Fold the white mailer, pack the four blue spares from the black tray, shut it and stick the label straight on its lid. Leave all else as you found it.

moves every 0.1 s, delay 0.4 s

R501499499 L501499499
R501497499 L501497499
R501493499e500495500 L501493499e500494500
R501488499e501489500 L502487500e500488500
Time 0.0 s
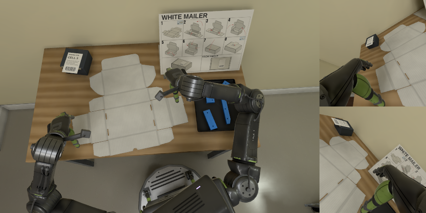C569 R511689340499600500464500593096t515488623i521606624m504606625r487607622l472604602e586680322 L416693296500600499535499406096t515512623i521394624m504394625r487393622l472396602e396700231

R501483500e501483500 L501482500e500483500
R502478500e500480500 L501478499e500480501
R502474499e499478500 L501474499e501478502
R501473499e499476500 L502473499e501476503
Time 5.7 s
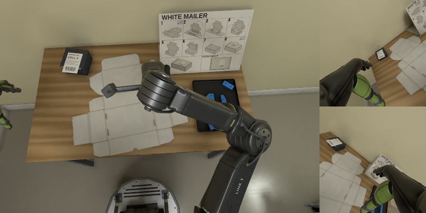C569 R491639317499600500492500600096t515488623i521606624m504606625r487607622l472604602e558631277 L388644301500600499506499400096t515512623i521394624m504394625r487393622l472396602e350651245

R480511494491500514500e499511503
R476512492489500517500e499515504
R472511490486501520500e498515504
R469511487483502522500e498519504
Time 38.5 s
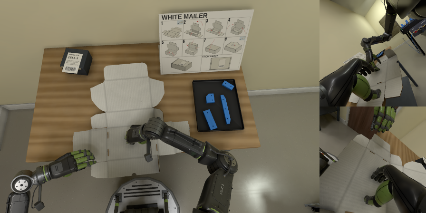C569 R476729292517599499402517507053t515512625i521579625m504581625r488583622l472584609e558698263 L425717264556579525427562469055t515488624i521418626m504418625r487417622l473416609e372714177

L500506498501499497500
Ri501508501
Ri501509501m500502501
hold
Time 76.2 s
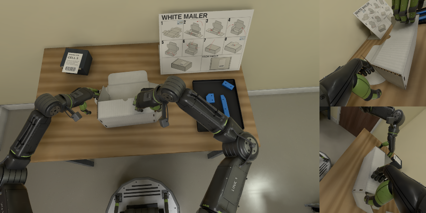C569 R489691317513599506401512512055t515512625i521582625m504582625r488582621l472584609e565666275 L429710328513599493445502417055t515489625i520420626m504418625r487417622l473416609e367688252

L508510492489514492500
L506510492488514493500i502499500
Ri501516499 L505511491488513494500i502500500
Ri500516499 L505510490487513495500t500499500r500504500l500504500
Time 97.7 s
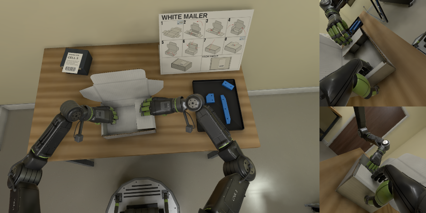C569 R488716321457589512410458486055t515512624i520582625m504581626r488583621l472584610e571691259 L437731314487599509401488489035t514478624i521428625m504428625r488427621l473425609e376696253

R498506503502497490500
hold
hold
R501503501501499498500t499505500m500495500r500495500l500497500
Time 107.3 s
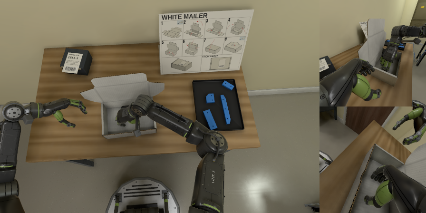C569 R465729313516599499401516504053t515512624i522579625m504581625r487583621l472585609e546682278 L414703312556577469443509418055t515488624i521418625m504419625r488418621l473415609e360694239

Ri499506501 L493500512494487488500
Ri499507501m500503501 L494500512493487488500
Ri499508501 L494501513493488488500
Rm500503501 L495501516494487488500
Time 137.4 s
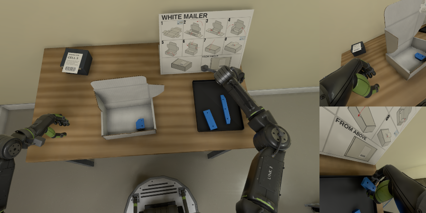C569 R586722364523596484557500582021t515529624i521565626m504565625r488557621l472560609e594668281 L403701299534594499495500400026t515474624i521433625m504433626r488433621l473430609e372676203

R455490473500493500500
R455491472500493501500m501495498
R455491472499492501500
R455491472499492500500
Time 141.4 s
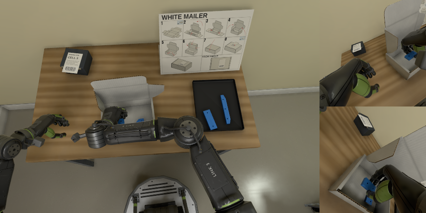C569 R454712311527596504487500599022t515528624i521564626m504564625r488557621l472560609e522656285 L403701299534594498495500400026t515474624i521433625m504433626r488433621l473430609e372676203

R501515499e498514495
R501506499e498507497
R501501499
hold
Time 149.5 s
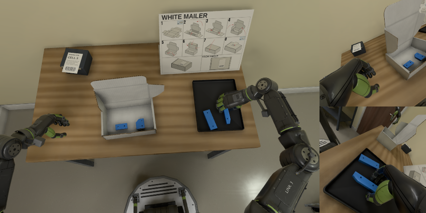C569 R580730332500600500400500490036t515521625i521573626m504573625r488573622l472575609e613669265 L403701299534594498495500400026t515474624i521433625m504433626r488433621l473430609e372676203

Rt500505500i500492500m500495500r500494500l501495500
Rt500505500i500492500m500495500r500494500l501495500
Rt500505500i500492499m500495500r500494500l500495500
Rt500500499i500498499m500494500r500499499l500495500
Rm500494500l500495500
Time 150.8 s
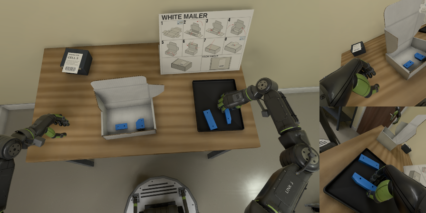C569 R580730332500600500400500490017t515529625i521561626m504562625r487562622l472556609e613669265 L403701299534594498495500400026t515474624i521433625m504433626r488433621l473430609e372676203

R500499499
hold
R500495499
R499478499500501500500
R496461499500502500500
R486461496500506500500
R474471493500510500500
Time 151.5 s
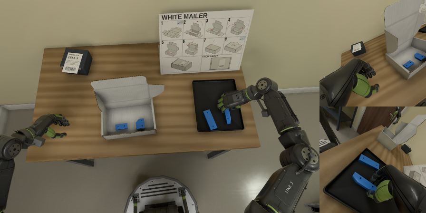C569 R580729332500600500400500490017t515529625i521561626m504562625r487561621l472556609e613669265 L403701299534594498495500400026t515474624i521433625m504433626r488433621l473430609e372676203

R462480492501515500500e509491491
R454486491501518500500e507492493
R452489490500518501500e504494496
R451488489500519501500
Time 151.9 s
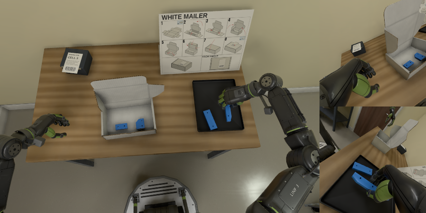C569 R576716331500600500400500497017t515529625i521561626m504561625r487561621l472556609e616664263 L403701299534594498495500400026t515474624i521433625m504433626r488433621l473430609e372676203

R451488489500519501500
R451488490500519501500
R451489490500519501500
R452488490500519501500t500520494i499487496
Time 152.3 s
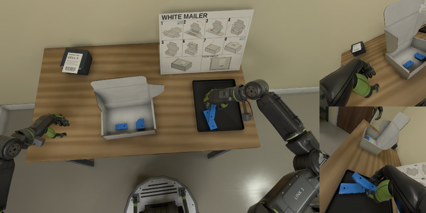C569 R556710327500600500403500523017t515529625i521561626m504561625r487561621l472556609e619661260 L403701299534594498495500400026t515474624i521433625m504433626r488433621l473430609e372676203

R452489490500519501500
R452491492500519501500
R451493494500519501500e467497529
R451495497500519500500e460497531
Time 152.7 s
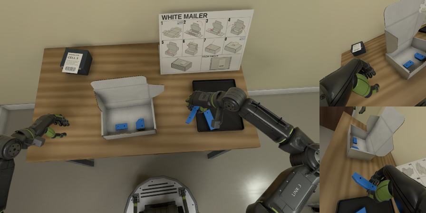C569 R535706323500600500413500549017t515529625i521561626m504561625r487561621l472556609e616660264 L403701299534594498495500400026t515474624i521433625m504433626r488433621l473430609e372676203

R450497499500519500500e453499531
R448499501500520501500e447502529
R448500502500520501500e443502525
R449500502500519500500e437500521
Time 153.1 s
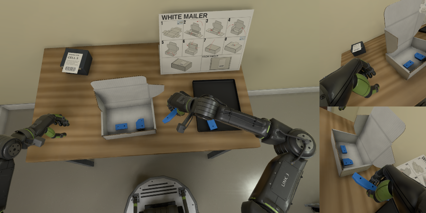C569 R513702320500600500430500572017t515529625i521561627m504561625r487561621l472556609e605659275 L403701299534594498495500400026t515474624i521433625m504433626r488433621l473430609e372676203

R449500502500519500500e437501515
R449500502500519500500e433499510
R449500501500519500500
R453500501501517500500
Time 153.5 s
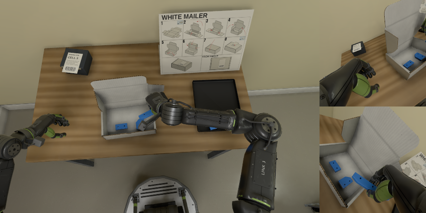C569 R490702321500600500454500589017t515529625i521561627m504561625r487561621l472556609e582659287 L403701299534594498495500400026t515474624i521433625m504433626r488433621l473430609e372676203

R472498500501511501500
R491499499
hold
hold
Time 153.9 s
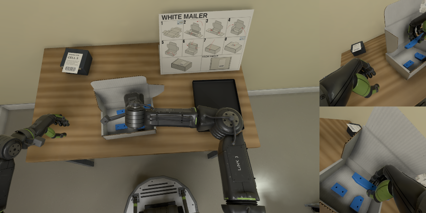C569 R467703322500600499481501598017t515529625i521561627m504561625r487561621l472556609e553659292 L403701299534594498495500400026t515474624i521433625m504433626r488433621l473430609e371676203

hold
hold
R501516499
R502533499
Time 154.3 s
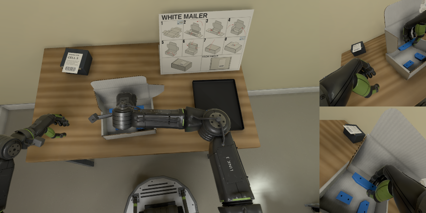C569 R462703322500600500488500599017t515529625i521561627m504561625r487561621l472556609e544659291 L403701299534594498495500400026t515474624i521433625m504433626r488433621l473430609e371676204

R503539499e499519497
R502536499e497515497
R501532499
R501528498
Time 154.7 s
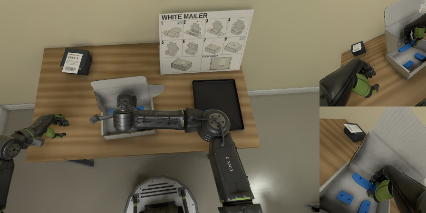C569 R462708322500600500487500599017t515529625i521561627m504561625r487561621l472556609e544660291 L403701299534594498495500400026t515474624i521433625m504433626r488433621l473430609e371676203

R501519499
R501514499
R501506499
hold
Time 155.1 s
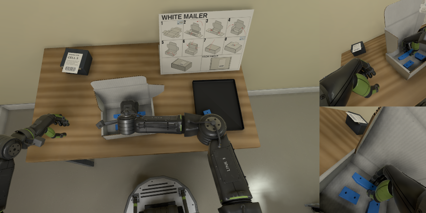C569 R463724322500600500487500599017t515529625i521561627m504561625r487561621l472556609e544668290 L403701299534594498495500400026t515474624i521433625m504433626r488433621l473430609e372676203

hold
hold
hold
hold
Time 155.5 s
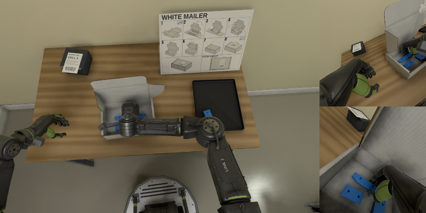C569 R463729322500600500487500599017t515529625i521561627m504561625r487561621l472556609e543672289 L403701299534594498495500400026t515474624i521433625m504433626r488433621l473430609e372676203

R502498499
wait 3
Rt500510498i500493498m500498500r500499500
R502499498t501500500i500499500m500499500r500499500
R502498497t500498500i500502500m500502500r500502500l500502500
R501498497t500496500i500504500m500504500r500505500l500505500
R501498497t500494499i500512499m500509499r500509500l500512500
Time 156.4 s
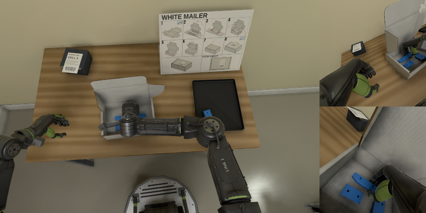C569 R463729322500600500487500599017t515529625i521561627m504562625r487561621l472556609e544672289 L403701299534594498495500400026t515474624i521433625m504433626r488433621l473430609e372676203

R501496497t500496499i500508499m500506500r500506500
R502482494t500499499i500504499m500503500l500509500
R503466491t500501500i500499500l500505500
R505458489500499500500t500502500i500498500e504478505
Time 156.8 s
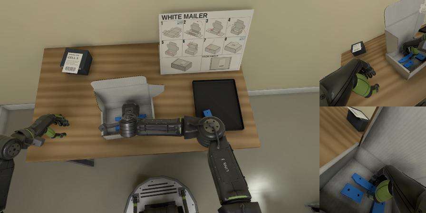C569 R463729321500600500487500599024t515526625i521564627m504565626r487565621l472560609e544672289 L403701299534594498495500400026t515474624i521433625m504433626r488433621l473430609e372676203

R508459489500498500500e507477505
R515467491500494500500
R523477494500490500500
R533486498500486500500
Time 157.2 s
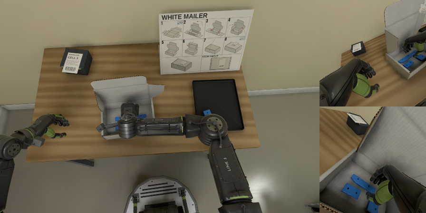C569 R463719319499600500487500599031t515523624i521570626m504569625r487569621l472571609e545669290 L403701299534594498495500400026t515474624i521433625m504433626r488433621l473430609e372676203

R539493501500483500500
R541496501499482500500
R541496501499482500500e550494491
R541496501500482500500
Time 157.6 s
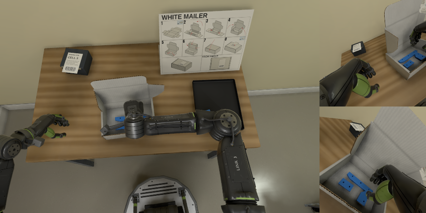C569 R471707316499600501476499597030t515525624i521569626m504569625r487569621l472571609e553661292 L403701299534594498495500400026t515474624i521433625m504433626r488433621l473430609e372676203

R541496502500482500500
R541496502500482500500
R541497502500482500500
R540497502500482500500
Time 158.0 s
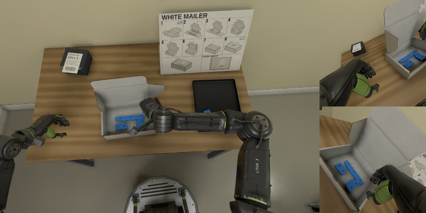C569 R489705317500600500451500587030t515525624i521569626m504569625r487569621l472571609e576660289 L403701299534594498495500400026t515474624i521433625m504433626r488433621l473430609e372676203

R539498502500483500500
R537499501500482500500
R535500500500482500500
R533501500500482500500
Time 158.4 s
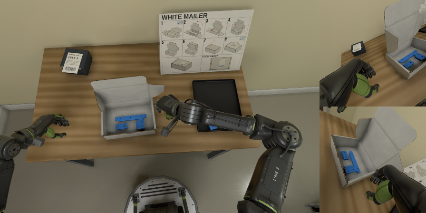C569 R506704318500600500429500570030t515525624i521569626m504569625r487569621l472571609e596659281 L403701299534594498495500400026t515474624i521433625m504433626r488433621l473430609e371676203

R532502500500482499500
R530502500500482499500
R530502500500481500500e509500490
R531502500500481500500e508500491
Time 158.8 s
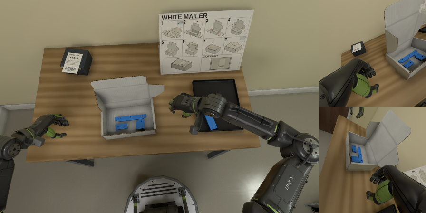C569 R522704318499600500413499549030t515525624i521569626m504569625r487569621l472571609e609658271 L403701299534594498495500400026t515474624i521433625m504433626r488433621l473430609e372676203

R531502500501482500500e506501493
R531503499500482499500
R531502499500482499500
R531502500500481500500
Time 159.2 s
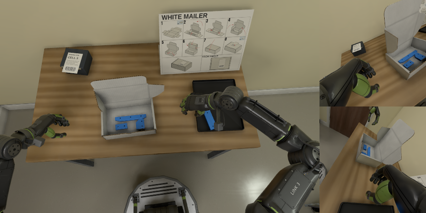C569 R535705319499600500403499523030t515525624i521569626m504569625r487569621l472571609e615659266 L403701299534594498495500400026t515474624i521433625m504433626r488433621l473430609e372676203

R530502500500481500500
R530502500500482499500
R528502499500484499500
R518501499500490500500
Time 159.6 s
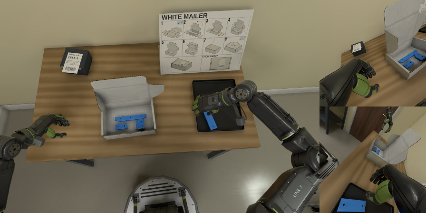C569 R548706319500600500400500496030t515525624i521569626m504569625r487569621l472571609e617660263 L403701299534594498495500400026t515474624i521433625m504433626r488433621l473430609e372676203

R506500499500496500500
hold
hold
hold
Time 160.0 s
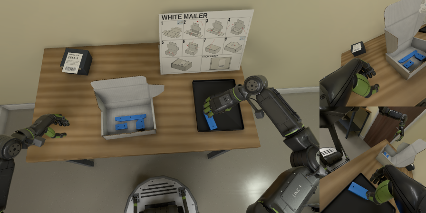C569 R560708319499600500404499471030t515525624i521569626m504569625r487569621l472571609e617661263 L403701299534594498495500400026t515474624i521433625m504433626r488433621l473430609e372676203

hold
hold
hold
hold
R500508499t500490500i500510500m500510500r500510500l500510500
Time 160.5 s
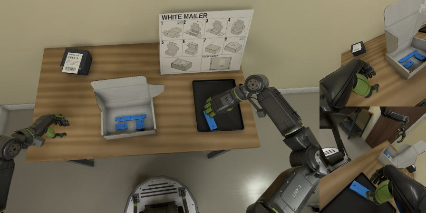C569 R561708319499600500405500469030t515525624i521569626m504569625r487569621l472571609e617661263 L403701299534594498495500400026t515474624i521433625m504433626r488433621l473430609e372676203

R500516499
R500519498
R500518498e499503501
R500519498500501500500
R500518499
R500519499
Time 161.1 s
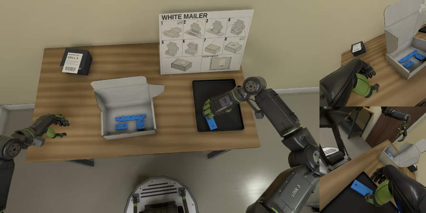C569 R561712319500600500405500470046t515516624i521578626m504578626r487578621l472580609e616662263 L403701299534594498495500400026t515474624i521433625m504433626r488433621l473430609e372676203

R500519499
R500519499
R500518499
R500511499
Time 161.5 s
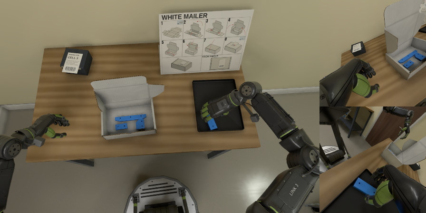C569 R560721319500600500404500470049t515515624i521579626m504579625r487579621l472581609e616664263 L403701299534594498495500400026t515474624i521433625m504433626r488433621l473430609e372676203

hold
hold
hold
hold
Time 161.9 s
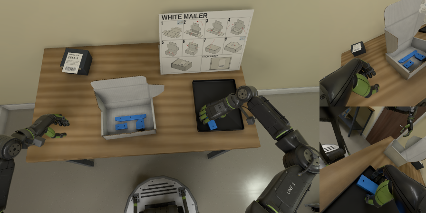C569 R560729319499600500404499470049t515515624i521579626m504579625r487579621l472581609e615668263 L403701299534594498495500400026t515474624i521433625m504433626r488433621l473430609e372676203

Rt500506500i500495500m500495500r500495500l500495500
hold
Ri500494500m500495500r500495500l500495500
Rt500504500i500494500m500495500r500495500l500495500
Rt500504500i500494500m500495500r500495500l500495500
Ri500493500m500495500r500495500l500495500
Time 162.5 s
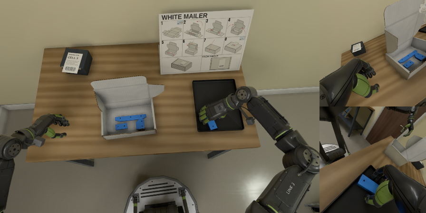C569 R560730318499600500404500470047t515516624i521578626m504578625r487578621l472580609e615668263 L403701299534594498495500400026t515474624i521433625m504433626r488433621l473430609e372676203

Rt500504500i500493500m500495500r500495500l500495500
Rt500499500i500498500m500494500r500495500l500495500
Rt500504499i500496499m500499499r500493500l500493500
Rt500512498i500494498m500499499r501500500
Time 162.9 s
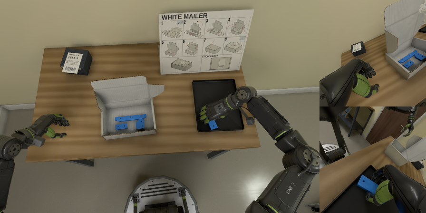C569 R560730318499600500404500470034t515522624i521570626m504571625r487571621l472573609e615668263 L403701299534594498495500400026t515474624i521433625m504433626r488433621l473430609e372676203

Rt501520495i500491497m500499498r501499500
Rt501521495i500491497m500497499r501498499
Ri500489497m500495498r500497499
Rt500518496
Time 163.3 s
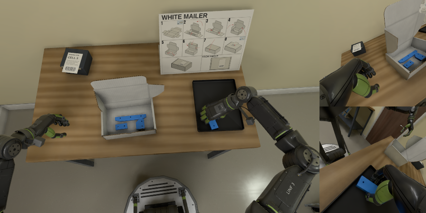C569 R560730318500600500404500470032t516520625i521567626m504567626r487566622l472566609e615668263 L403701299534594498495500400026t515474624i521433625m504433626r488433621l473430609e372676203

hold
hold
hold
hold
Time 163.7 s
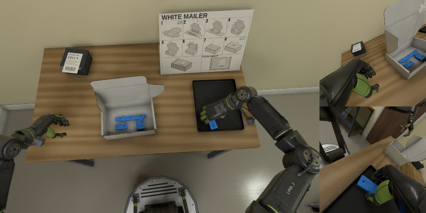C569 R560730318500600500404500470029t516523624i521567626m504568625r488567622l472563609e615668263 L403701299534594498495500400026t515474624i521433625m504433626r488433621l473430609e372676203

R501495499
R500479499
R498462499500501500500
R492462499500505500500
R486472498500510500500e504488498
R480481497500514500500
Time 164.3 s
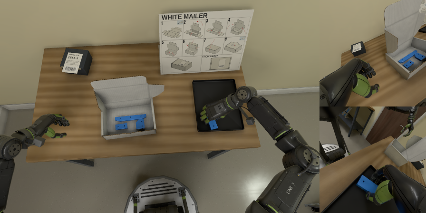C569 R560729318500600500404500470029t516523624i521567626m504567625r487567622l472563609e615668263 L403701299534594498495500400026t515474624i521433625m504433626r488433621l473430609e372676203

R475487496500516500500
R473490496500517501500
R473490497500518501500
R473490497500519500500
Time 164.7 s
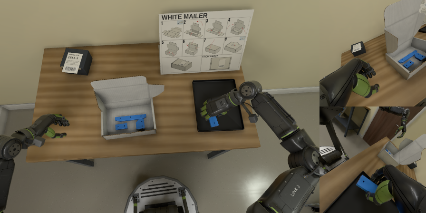C569 R557715318500600500402500478029t516523624i521567626m504567625r487567622l472563609e617663262 L403701299534594498495500400026t515474624i521433625m504433626r488433621l473430609e372676203

R473490496500518500500
R473490496500518501500
R473490496500518501500e496493506
R473490496500518500500e494491509
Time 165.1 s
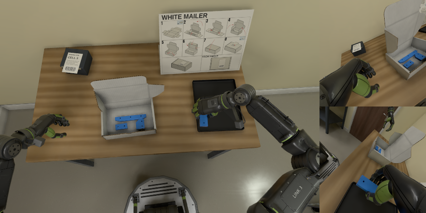C569 R545710317500600500400500504029t516523624i521567626m504567625r487567622l472563609e618661262 L403701299534594498495500400026t515474624i521433625m504433626r488433621l473430609e372676203

R473490496501518500500
R472491496500518501500
R470491497500518501500t499518495m501496499
R468494497500518500500
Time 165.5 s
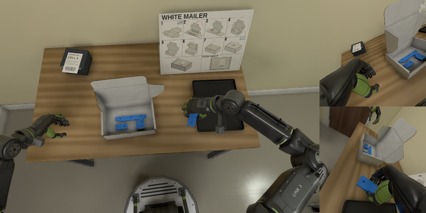C569 R533707316500600500405500531029t516523624i521567626m504567625r487567622l472563609e616659264 L403701299534594498495500400026t515474624i521433625m504433626r488433621l473430609e372676203

R465495497500519500500
R461497497500519500500
R459499498500518500500
R458500499500518501500
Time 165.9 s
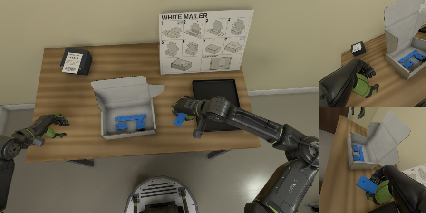C569 R521703315500600500417500555029t516523624i521567626m504567625r487567622l472563609e611657270 L403701299534594498495500400026t515474624i521433625m504433626r488433621l473430609e372676203

R458500499500518501500e452500523
R458500499500518500500e448499520
R458499499500518500500e445499517
R457500498500518500500e442499512
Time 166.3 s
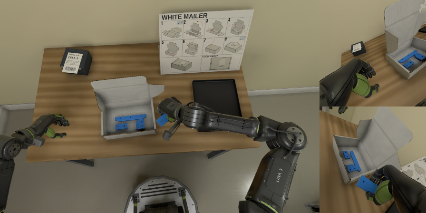C569 R504702314501600500435500576029t516523624i521567626m504567625r487567622l472563609e596657281 L403701299534594498495500400026t515474624i521433625m504433626r488433621l473430609e372676203

R458501498500518500500e440502507
R457497500501518501500e441497503
R461503499500517500500
R476499498501511500500
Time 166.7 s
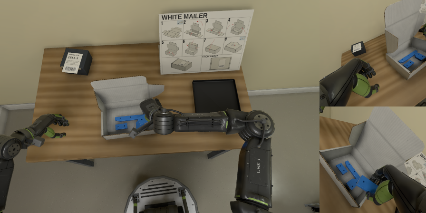C569 R485702314500600500458500591029t516523624i521567626m504567625r487567622l472563609e573657290 L403701299534594499495500400026t515474624i521433625m504433626r488433621l473430609e372676203

R493497498
hold
hold
hold
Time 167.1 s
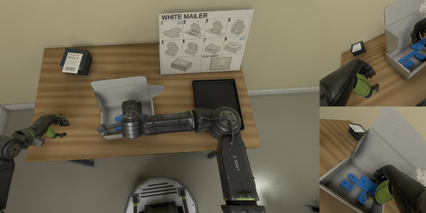C569 R466703314500600500484500599029t516523624i521567626m504567625r487567622l472563609e548657292 L403702299534594498495500400026t515474624i521433625m504433626r488433621l473430609e372676203

hold
R500514499
R501529499
R502535498
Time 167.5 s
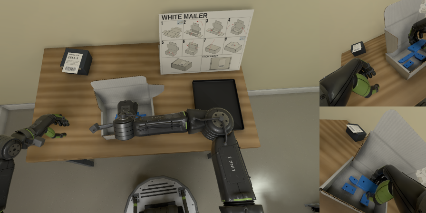C569 R464703314500600500487500599029t516523624i521567626m504567625r487567622l472563609e545657291 L403701299534594498495500400026t515474624i521433625m504433626r488433621l473430609e372676203

R502532498
R501528499
R501522499e498509498
R501516499
